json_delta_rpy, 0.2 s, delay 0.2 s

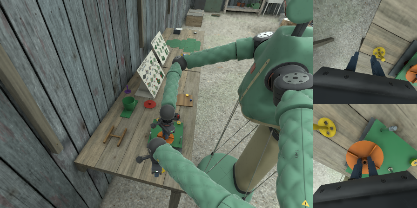R 575 232 100, 0 0 -100, 76 -65 0, 17. L 571 479 121, 0 -1 -100, 19 -98 1, 36. Base. Camera 484 890 944, 17 -73 -66, -97 -24 2

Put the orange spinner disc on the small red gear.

{"right": {"position": {"x": -0.1, "y": -0.1, "z": -9.0}, "grip": 0.00}}
